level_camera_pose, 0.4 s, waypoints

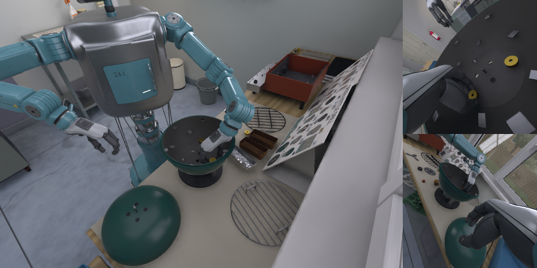R -339 490 461, 10 99 -2, 98 -10 -20, 33, tips 15 23 124, 23 71 125, 7 71 125. L 13 591 487, 6 100 -4, 93 -4 37, 21, tips 16 -29 124, 24 -66 125, 6 -65 124. Base. Camera 1492, -4 68 73, 100 5 0
R415622365510599498598490480033t500500500i500500500m500500500 L503648372506600496593496537021t500500500i500500500m500500500 B500500500

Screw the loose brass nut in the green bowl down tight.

R415622365510600497598490480033 L503646373506600497538501592026t500502500i500499500m500498500
